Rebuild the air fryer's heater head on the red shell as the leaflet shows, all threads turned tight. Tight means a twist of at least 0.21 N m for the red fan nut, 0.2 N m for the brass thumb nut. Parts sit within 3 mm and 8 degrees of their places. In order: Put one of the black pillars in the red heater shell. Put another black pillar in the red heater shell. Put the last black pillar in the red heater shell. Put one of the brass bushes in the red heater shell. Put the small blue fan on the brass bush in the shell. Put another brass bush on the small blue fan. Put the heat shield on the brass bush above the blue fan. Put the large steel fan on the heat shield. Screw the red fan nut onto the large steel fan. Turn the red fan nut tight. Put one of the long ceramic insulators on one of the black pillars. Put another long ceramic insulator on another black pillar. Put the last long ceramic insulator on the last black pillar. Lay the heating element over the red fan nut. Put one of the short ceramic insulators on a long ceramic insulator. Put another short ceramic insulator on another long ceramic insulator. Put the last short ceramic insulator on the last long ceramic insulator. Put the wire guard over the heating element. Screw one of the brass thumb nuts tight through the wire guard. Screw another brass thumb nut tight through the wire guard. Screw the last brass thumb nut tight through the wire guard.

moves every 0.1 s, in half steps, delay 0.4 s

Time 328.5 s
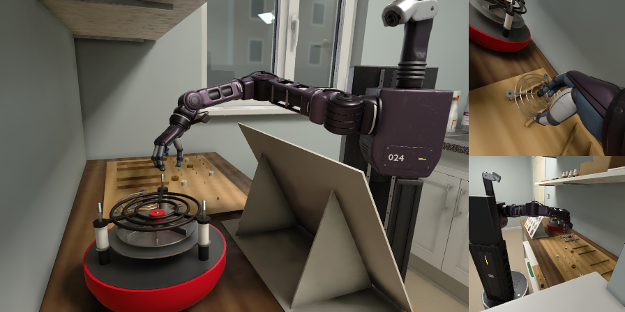C515 R452568466507599493433500426043t512512604i520567605m505567605r492534555l482533550e522513516

R518528582500478500500
R515522554500482500500
R510514527
R504506508503496499500
hold
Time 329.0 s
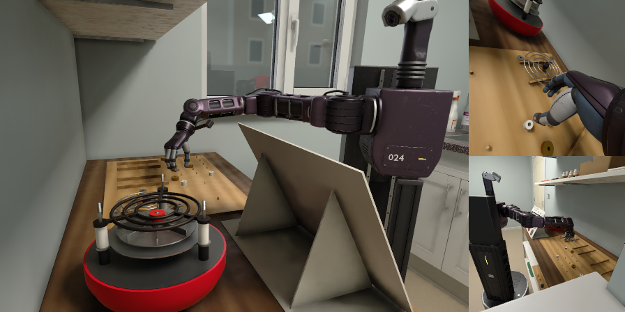C515 R455576492509599494448499415043t512512604i520568605m505567605r492534555l482533550e527527521

hold
hold
hold
hold
R502496494
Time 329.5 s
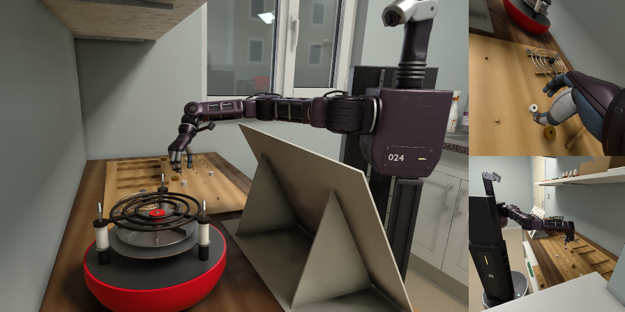C515 R456578496509599495452500412043t512512604i520568605m505567605r492534555l482533550e527528521

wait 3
R501518496t500505500i500495500m500495500
R499536496e492518493
R499548496499498502500t500505500e490524492
R501546498t500504500i500496500m500496500
R503540497t500504500i500496500m500496500
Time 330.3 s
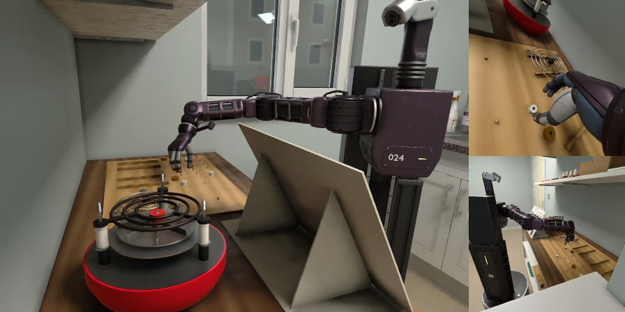C515 R456580495509599495452500412038t512514605i520565605m505564605r492534555l482533550e526528521

R503528497t500504500m500496500
R503514497t500504500i500496500m500496500
Rt500504500m500496500
R501500498t500504500i500496500m500496500
Rt500504500i500496500m500496500
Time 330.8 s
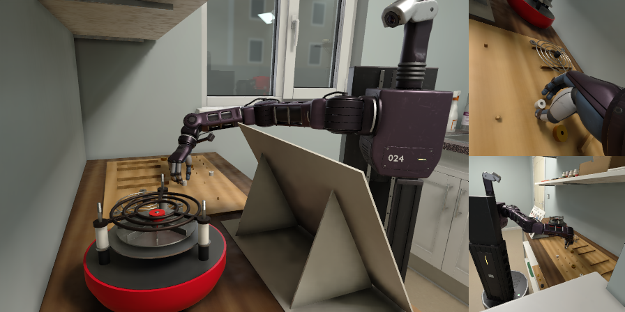C515 R455589495509599495453499412027t513520605i520560605m505559605r492534555l482533550e526534520

Rt500504500i500496500m500496500
Rt500505500i500496500m500496500
Rt500505500i500496500m500496500
Rt500500499i500498500m500495500
Rt500505498m500499499
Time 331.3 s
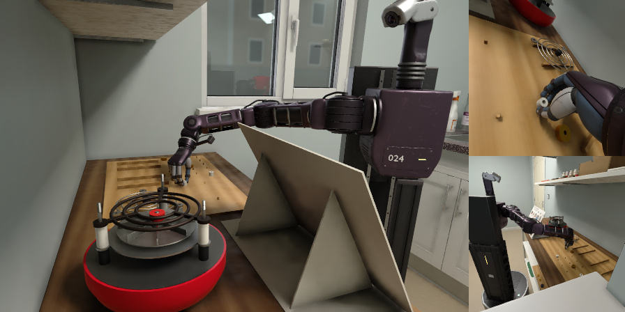C515 R455590495509599495453500412015t513525605i520554605m505552605r492534555l482533550e525534520

Rt501511497i499497499m500497498r500500498l501500498
Rt501517495i499494498m500495497
Rr500500497
R503492497i499492497m500493497l500500498
R503484497r500500498
R502468494500502500500r500500498l500500498
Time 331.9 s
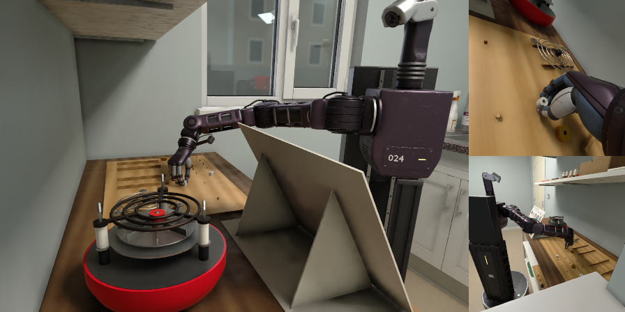C515 R455590495509599495453500412010t513528604i520552605m505550605r492534554l482533549e525534520

R502454488500504500500t502514495m499493497r500500498l501500498
R499442466500508500500
R498436440500514500500r500500498l500500498
R496434416500516500500
R496436403500516500500e489444490
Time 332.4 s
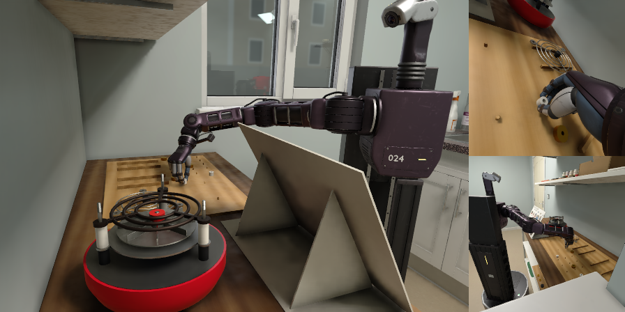C515 R455586495509599495452500412009t513529604i520552605m506550605r492534551l482533546e526531520

R496438397500516500500r500501498l500501499e481438481
R496440395498516499500e476436472
R496444395498514499500e474442465
R496442395498514499500e471446460
R496444395499514502500r499501499l500501499
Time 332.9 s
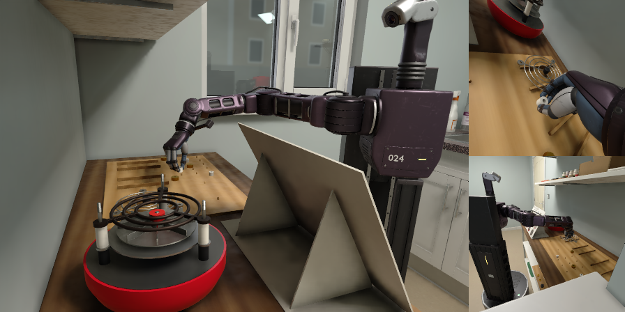C515 R454571478508599494442500418009t513529604i520552605m505550605r492534549l482533544e525518519

R497446393499512502500
R498450391500512500500
R496452391498512499500
R496456391498512499500
R495458388499512502500
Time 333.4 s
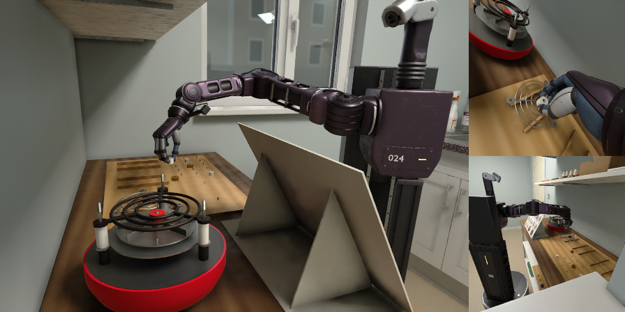C515 R452557453507599493433500426009t513529604i520552605m505550605r492535547l482535543e518504509

R493464385500510500500
R492468385500510500500e464482415
R492474385500510500500e465492412
R492478383499510502500e467500408
R492484383497508501500e467516406
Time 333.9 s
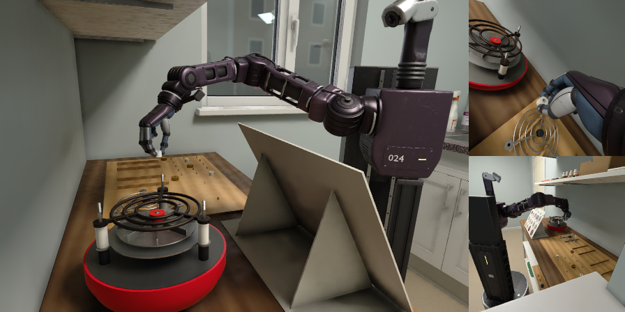C515 R451546427507599493426500433009t513529604i520552605m505550605r491536547l482535542e509495492

R490488384497508501500e471520401
R488494388497508501500e479516395
R489500392499508502500e492504389
R488504396499508502500
R488510396499508502500
